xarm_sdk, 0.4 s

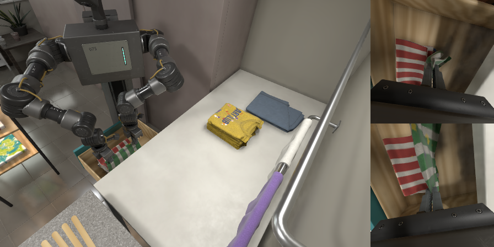R 508 -99 779, -8 14 -99, 86 51 0, 5. L 427 38 777, 0 0 -100, 86 51 0, 4. Base. Camera 1164 48 1649, -65 25 -72, 32 95 4
right.set_servo_cartesian([507.8, -99.5, 778.7, 179.9, -9.2, 120.6])
right.set_gripper_position(35)
left.set_servo_cartesian([426.6, 37.9, 776.9, -179.9, 0.0, 120.6])
left.set_gripper_position(35)
base.move(0.0, 0.0, 0.0)

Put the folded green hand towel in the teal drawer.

right.set_servo_cartesian([465.3, -124.3, 747.5, 180.8, -9.2, 120.5])
right.set_gripper_position(0)
left.set_servo_cartesian([384.0, 13.2, 746.0, -179.3, 0.1, 120.7])
left.set_gripper_position(0)
base.move(0.1, 0.0, 0.0)
